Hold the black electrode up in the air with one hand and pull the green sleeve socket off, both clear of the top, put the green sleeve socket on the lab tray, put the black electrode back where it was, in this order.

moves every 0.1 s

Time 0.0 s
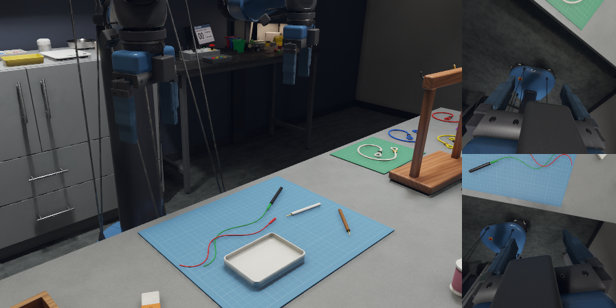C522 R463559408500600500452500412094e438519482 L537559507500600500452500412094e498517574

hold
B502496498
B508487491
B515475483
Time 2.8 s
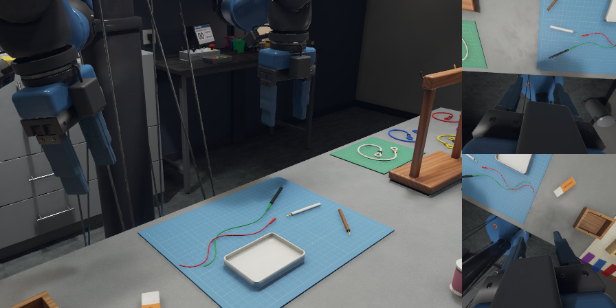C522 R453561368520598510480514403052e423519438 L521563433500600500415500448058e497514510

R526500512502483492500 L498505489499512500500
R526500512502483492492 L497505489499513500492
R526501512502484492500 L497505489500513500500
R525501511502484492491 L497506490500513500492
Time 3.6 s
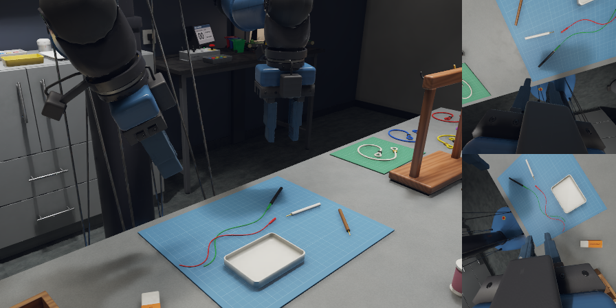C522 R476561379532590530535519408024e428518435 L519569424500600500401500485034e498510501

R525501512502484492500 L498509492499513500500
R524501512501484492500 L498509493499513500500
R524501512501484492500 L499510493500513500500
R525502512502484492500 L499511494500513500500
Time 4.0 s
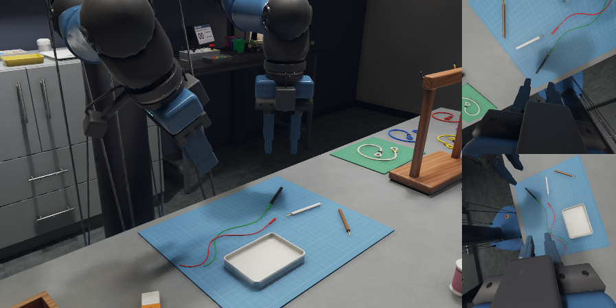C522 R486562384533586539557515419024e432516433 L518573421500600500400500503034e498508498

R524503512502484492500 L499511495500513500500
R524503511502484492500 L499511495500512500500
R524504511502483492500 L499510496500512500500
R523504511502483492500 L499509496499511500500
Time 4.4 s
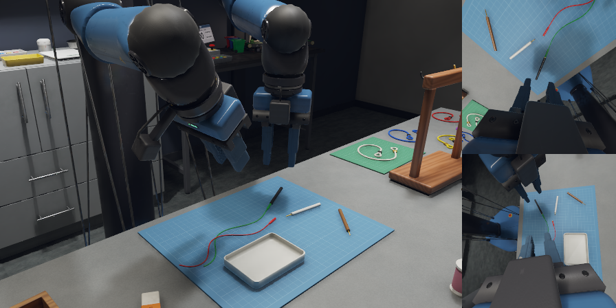C522 R497564389531580551577510437024e438513428 L518578419500600501403500523034e499506495

R521505511502485493500 L499508497499509500500
R519505510501486493500 L499507498500508500500
R516504509501488494500 L500506498500507500500
R513503506501491496500 L500504498500505500500
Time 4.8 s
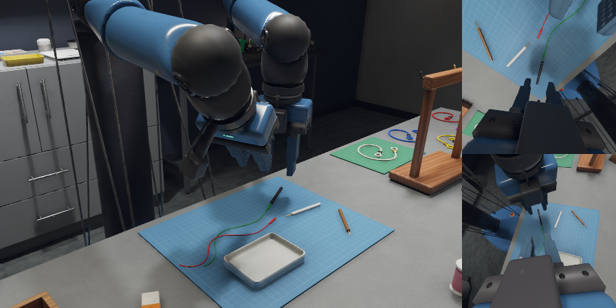C522 R506566394527575560590502457024e445509424 L518582418500600500407500536034e499504493

R509502504500494497500 L500502498500503500500
R504501503500497498500 L499501499500502499500
R502500501
hold
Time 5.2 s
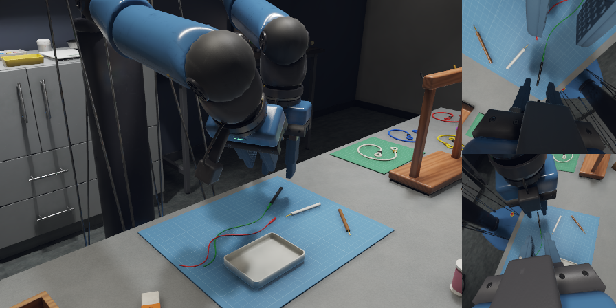C522 R508567395526574562592500461024e447507422 L517583417501600500408501539034e499504492

R500500500500500500500
hold
hold
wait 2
R499499501 L500500501
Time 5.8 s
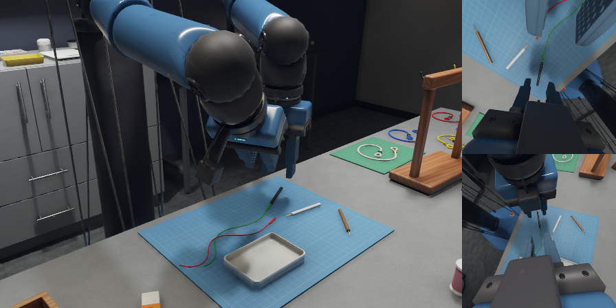C522 R508567395526574562592500461024e447507422 L518583417501600500408501538034e499504492

hold
R500500501 L500499501
hold
hold
hold
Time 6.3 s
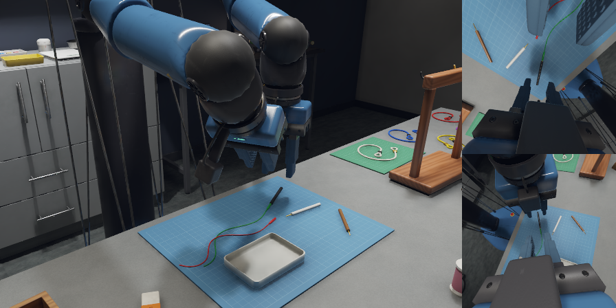C522 R508567395526574562592500461024e447508422 L518582417501600500408501538034e499504493

L501505500500500500485
L501510501
L500515501
L500519501
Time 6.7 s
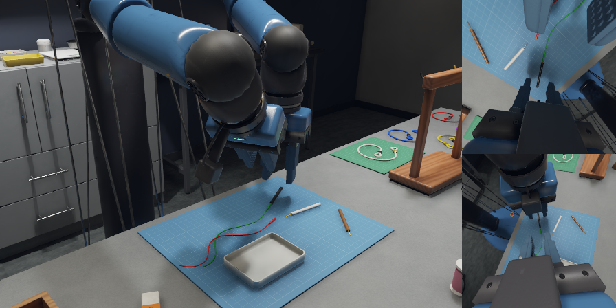C522 R508567395526574562592500461024e447508422 L518587418501600500408500538028e499503491

L500517500499501500500
L500513500
L500509500
L500505500
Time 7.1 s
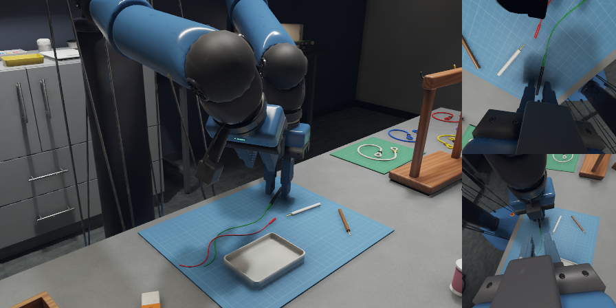C522 R508567395526574562592500461024e447508422 L518593418501600500408501539019e500500488

L500502500
hold
hold
L500500500500500500481
hold
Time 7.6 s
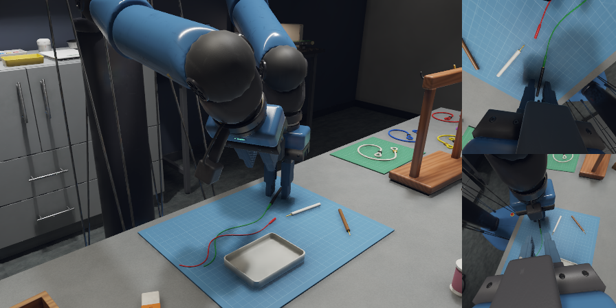C522 R508567395526574562592500461024e447508422 L518594418501600500408501539019e500499487

hold
hold
hold
hold
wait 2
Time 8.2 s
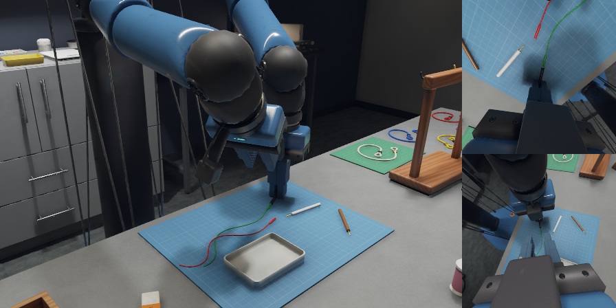C522 R508567395526574562592500461024e447508422 L518594418501600500408501539004e500499487

R501500503 L500495500
R502501506 L500488500
R504502511 L500479501
R506502515 L500470501
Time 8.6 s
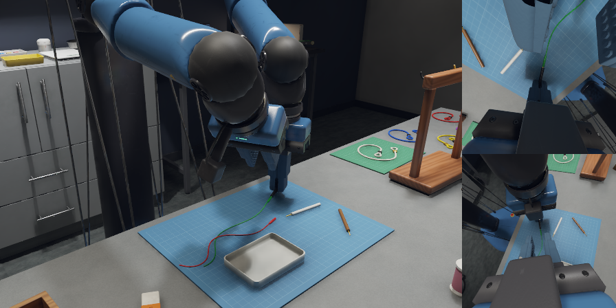C522 R509568398526574562592500461024e447509424 L518589417501600499408501539004e499502491

R506503515 L500467501
R505502512 L500468501
R503501508 L500476501
R502501505 L500486501
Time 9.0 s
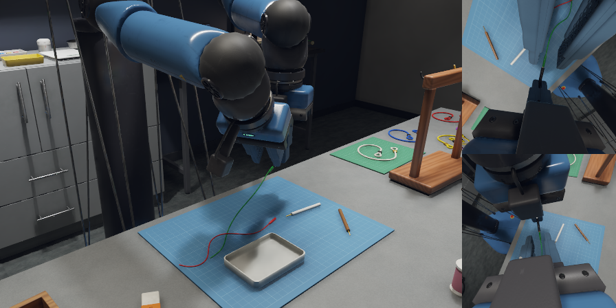C522 R511569403526575562592500461024e447510428 L518575418501600499408501539004e498506495

R501501502 L500494500
hold
hold
hold
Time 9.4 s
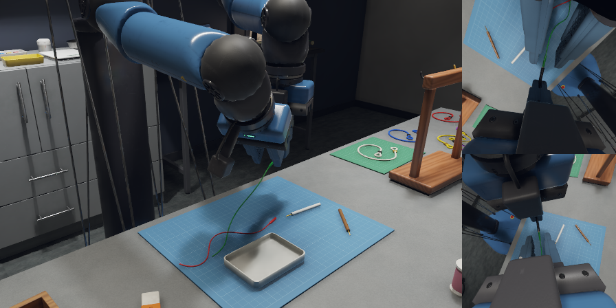C522 R512569403526574562592500461024e447511428 L518574418501600500408501539004e498506495

hold
hold
hold
hold
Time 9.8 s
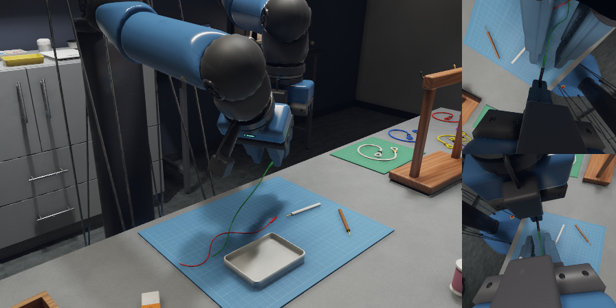C522 R512569404526574562592500461024e447511428 L518574418501600500408501539004e498506495

hold
R501502503
R503505507
R504507509
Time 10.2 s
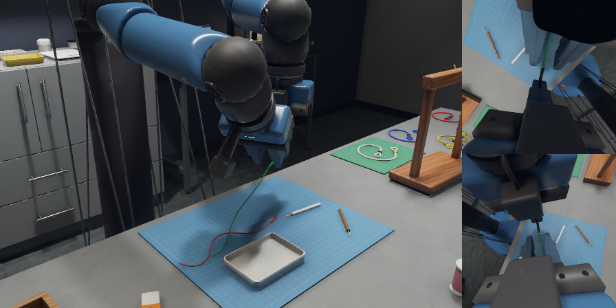C522 R512570405526574562592500461024e447511429 L518574418501600500408501539004e498506495

R503506508500501500500
R502505506
R502503504
hold
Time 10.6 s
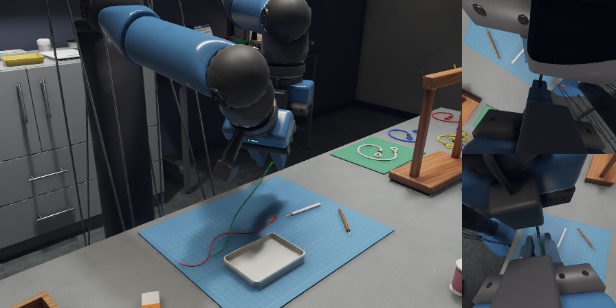C522 R514572407526574561592500461024e447511430 L518574418501600500408501539004e498506495

hold
R500500500500500500477
hold
hold
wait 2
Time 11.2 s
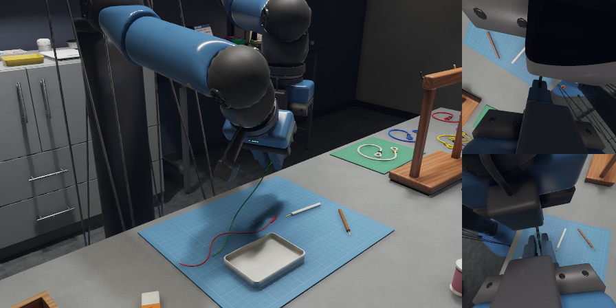C522 R514572408526574561592500461014e447511430 L518574418501600500408501539004e498506495

hold
hold
hold
R499500499
R498500497
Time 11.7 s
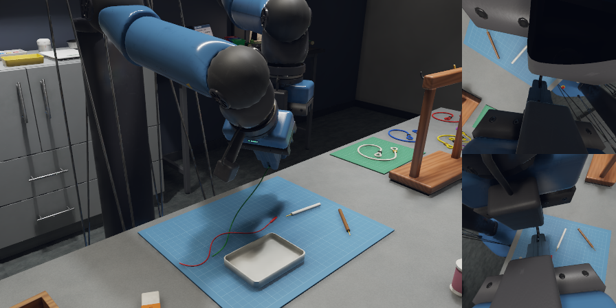C522 R514572407526574562592500461003e447511430 L518574418501600499408501539004e498506495

R497500494
R496500492
R496500489
R496499489
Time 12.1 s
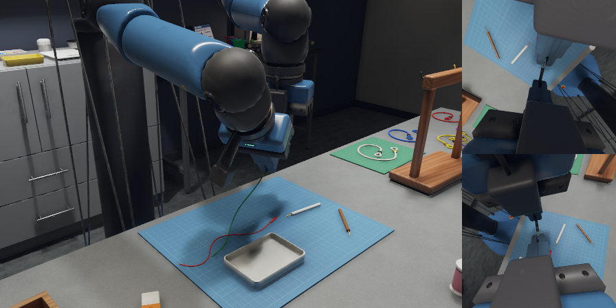C522 R512572404526574562592500461003e447510428 L518574418501600500408501539004e498506495

R496499491
R496500494
R498500496
hold
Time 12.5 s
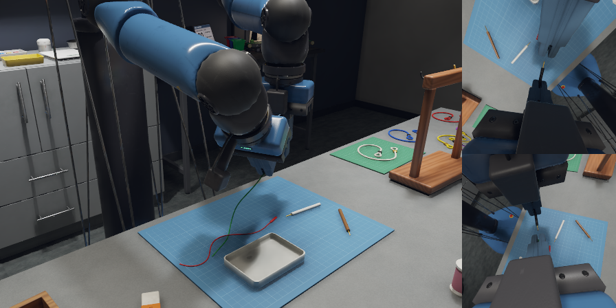C522 R511573401526574562592500461003e447509426 L518574418501600500408501539004e498506495

hold
hold
R500500496499501501500
R500501490498504501500
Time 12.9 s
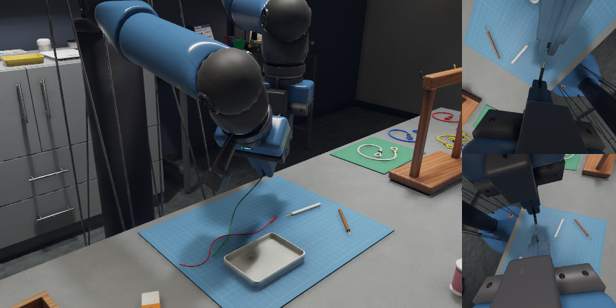C522 R511573400526575561592501460003e447509426 L518574418501600500408501539004e498506495

R500502482497508502500
R499503475495511504500
R500504470494513505500
R500505467493515506500
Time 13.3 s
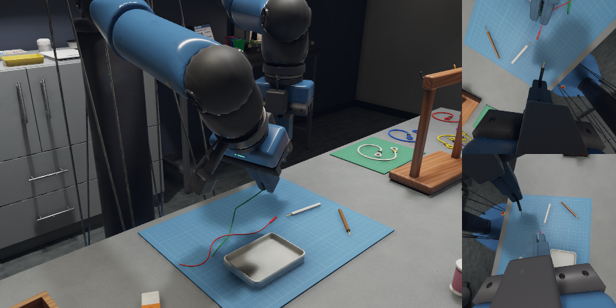C522 R511574388532581549582502443003e447508423 L518574418501600500408501539004e498506495

R500505465493516506500
R499507466493515505500
R499512469493515505500
R499515473493514505500
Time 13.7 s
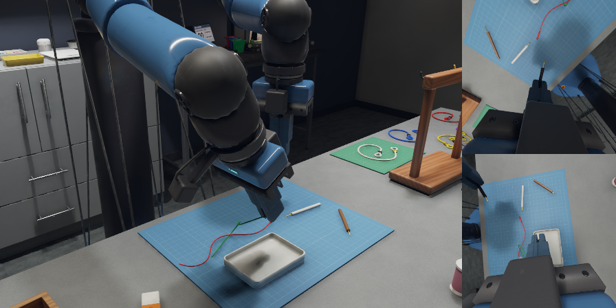C522 R511579373534588533567502426003e448505418 L518574418501600500408501539004e498506495

R500519481494512505500
R500521489495510504500
R500521497497506502500
R500519500498503501500
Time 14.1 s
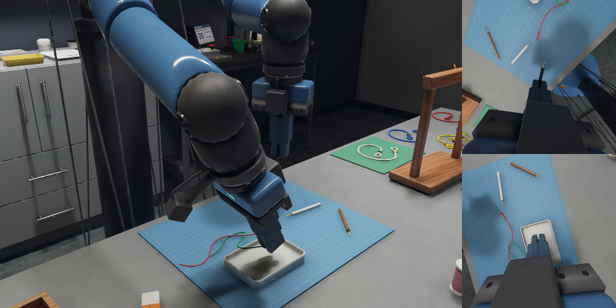C522 R511588369534591524557500418003e449503416 L518574418501600500408501539004e498506495

R500513500
R500508500
hold
hold
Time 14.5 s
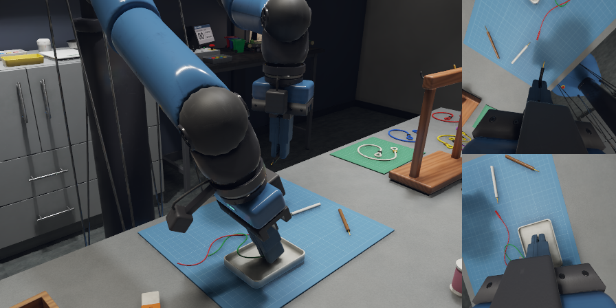C522 R511591369533592523556500417003e451501415 L518574418501600500408501539004e498506495

hold
hold
hold
R500500500500500500516
hold
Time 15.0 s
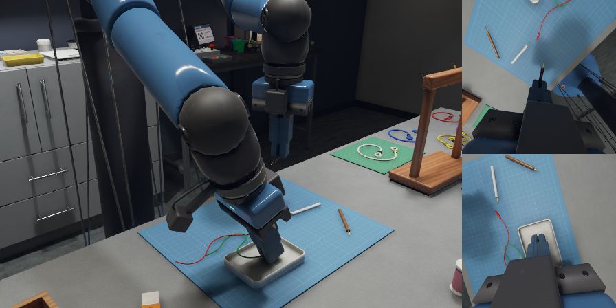C522 R511591369533592523556500417003e451501415 L518574418501600500408501539004e498506495

hold
hold
hold
hold
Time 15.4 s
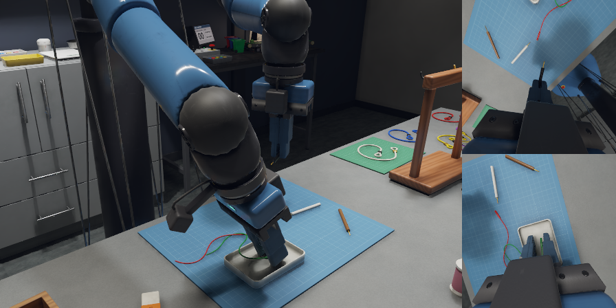C522 R511591369533592523556500417019e451501414 L518574418501600500408501539004e498506495

R499497500
R499492499
R497483497500500500509
R495473495
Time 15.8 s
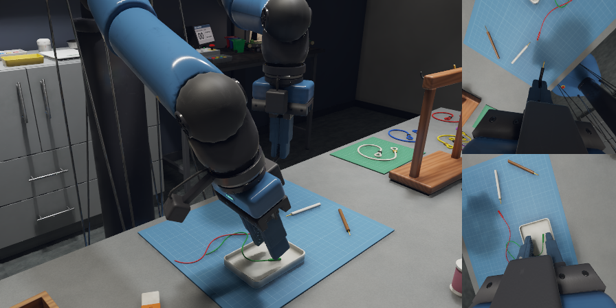C522 R510586368533592522556500417028e449503416 L518574418501600500408501539004e498506495

R490467489501500500529
R484465482
R481468477
R480474476
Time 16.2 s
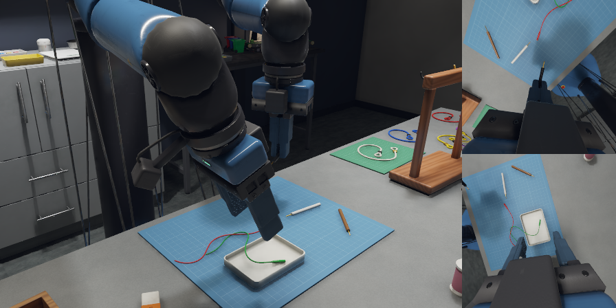C522 R503571360533591523556500417057e445504416 L518574418501600500408501539004e498506495

R484480481
R490487488
R494493494
R498497498
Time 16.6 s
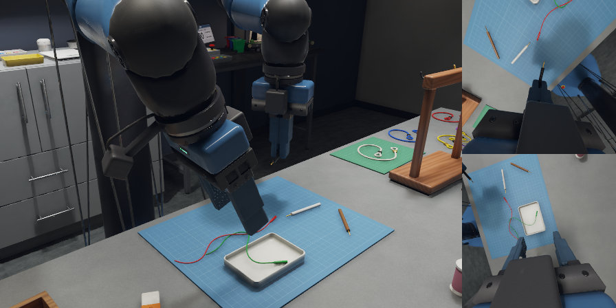C522 R499566355533591523556500417057e443502412 L518574418501600500408501539004e498506495

hold
hold
hold
L500505499
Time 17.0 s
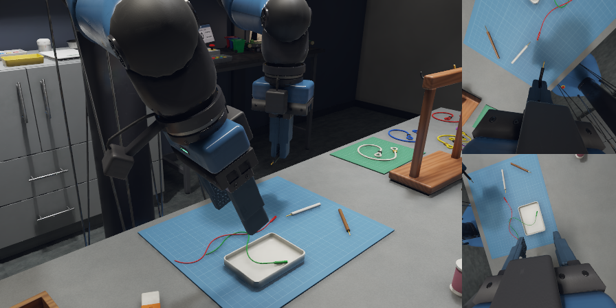C522 R499566355533591523556500417057e443502412 L518574418501600500408501539004e498506495

L500512499
L499521500
L499528500
L500528500
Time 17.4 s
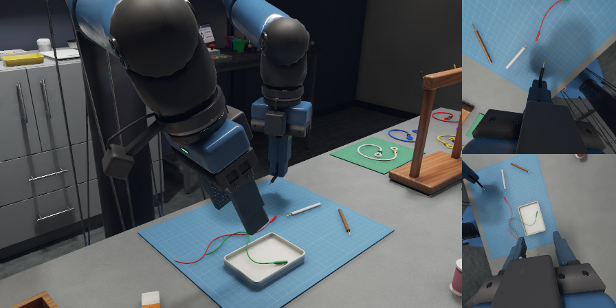C522 R499566355533591523556500417057e443502412 L518585418501600500408501539004e499504493

L500524499
L500520500
L500515500
L500510500
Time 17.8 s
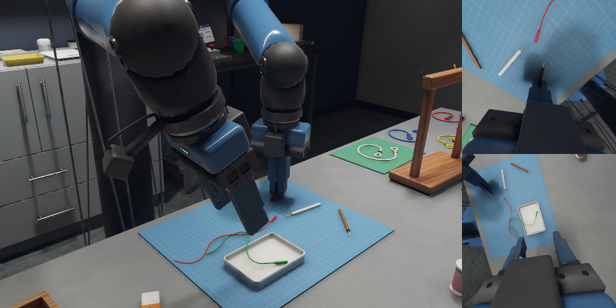C522 R499566355533591523556501417057e443502412 L518593417501600500408501539004e500500488

L500506500
hold
hold
L500500500500500500513
hold
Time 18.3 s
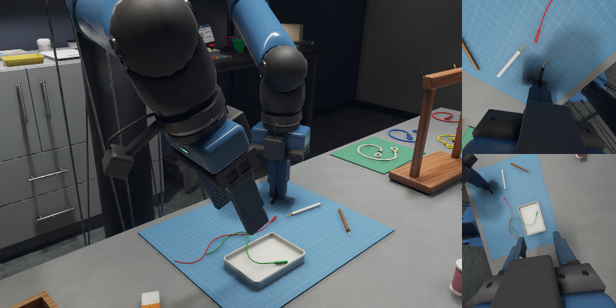C522 R499566355533591523556500417057e443502412 L518594417501600500408501539004e500499487

hold
hold
hold
L500496500
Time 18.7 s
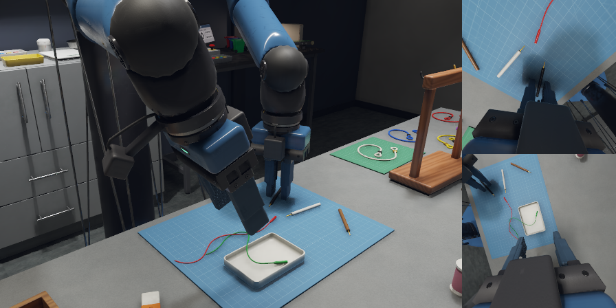C522 R499566355533591523556501417057e443502412 L518594417501600500408501539017e500499487

L500490500500500500508
L500480500
L500472503500500500531
L503466508
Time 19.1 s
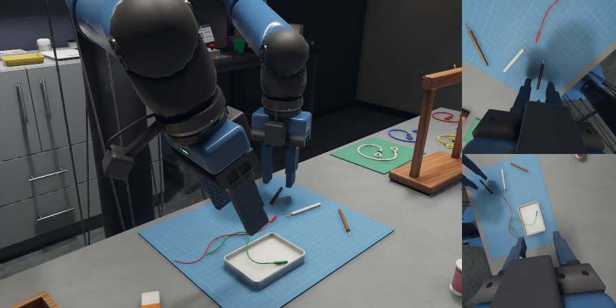C522 R499566355533591523556501417057e443502412 L518586418501600499408501539040e499504492

L506463513
L507467517
L507475518
L506484514
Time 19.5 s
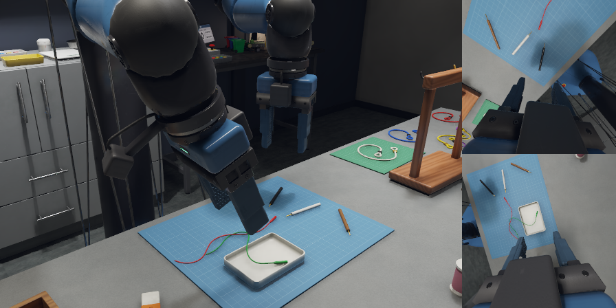C522 R499566355533591523556501417057e443502412 L521571424501600499408501539056e498510502

L504491508
L502496503
L500498501
hold
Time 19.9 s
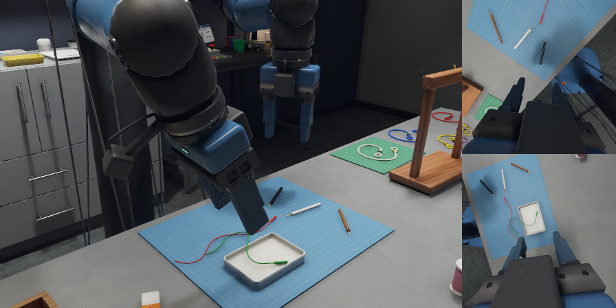C522 R499566355533591523556501417057e443502412 L522569427501600499408501539056e498511504

hold
hold
hold
hold
